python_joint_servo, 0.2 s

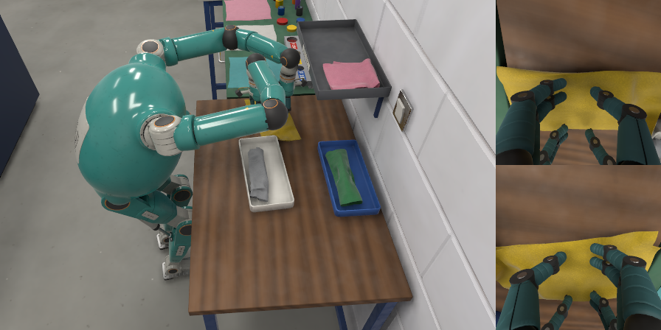R joints 123 43 -79 105 97 -86 1, 452 6 30, 5 1 -100, 4 100 1, 35, tips 0 -27 146, 12 26 147, -12 25 147. L joints 118 34 -70 73 -87 98 -28, 556 2 32, -5 2 -100, -5 -100 -2, 35, tips 0 27 146, 12 -25 147, -12 -25 147. Torso joints 366. Base. Camera 89 -1152 1045, 18 65 -74, 96 -27 -1
right.servo_j([2.154, 0.755, -1.373, 1.833, 1.694, -1.503, 0.017])
right.gripper.move(0.035)
right.move_thumb(0.000, -0.027, 0.146)
right.move_index(0.012, 0.026, 0.147)
right.move_middle(-0.012, 0.025, 0.147)
left.servo_j([2.052, 0.592, -1.218, 1.269, -1.516, 1.713, -0.489])
left.gripper.move(0.035)
left.move_thumb(0.000, 0.027, 0.146)
left.move_index(0.012, -0.025, 0.147)
left.move_middle(-0.012, -0.025, 0.147)
torso.move(0.366)
base.move(0.000, 0.000, 0.000)

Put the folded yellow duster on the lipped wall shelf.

right.servo_j([2.145, 0.747, -1.379, 1.815, 1.682, -1.498, 0.004])
right.move_thumb(0.000, -0.026, 0.146)
right.move_index(0.012, 0.025, 0.147)
right.move_middle(-0.012, 0.024, 0.147)
left.servo_j([2.047, 0.583, -1.224, 1.242, -1.524, 1.705, -0.509])
left.move_thumb(0.000, 0.026, 0.146)
